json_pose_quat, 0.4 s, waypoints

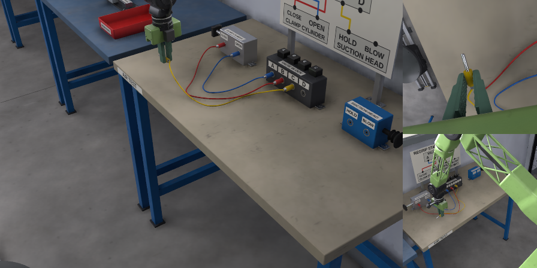R 842 104 61, 0 0 -100, 100 8 0, 13. Base. Camera 179 -1289 853, 40 71 -58, 85 -52 -5
{"arm": {"position": [0.842, 0.104, 0.061], "rotation": [0.001, 0.679, 0.734, 0.002], "gripper": 0.013}, "base": [0.000, 0.000, 0.000]}

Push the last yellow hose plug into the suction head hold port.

{"arm": {"position": [0.889, 0.002, 0.061], "rotation": [-0.001, 0.824, 0.566, 0.001], "gripper": 0.000}}
